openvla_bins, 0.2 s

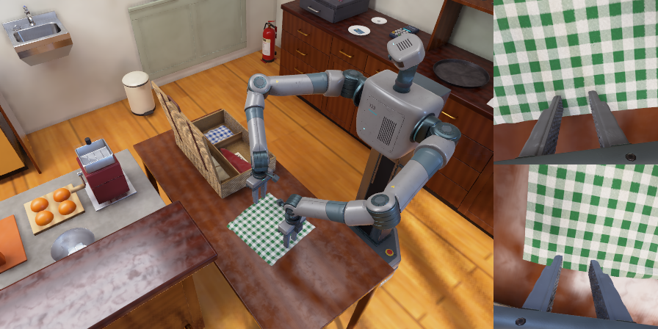R 60 160 1726, 1 70 71, -71 51 -48, 40. L 191 341 1608, 2 70 71, 71 -51 48, 40. Base. Camera 1403, -1 -70 -71

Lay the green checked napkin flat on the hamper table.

115 132 113 128 128 128 80 128 128 128 128 128 128 79 128 128 128
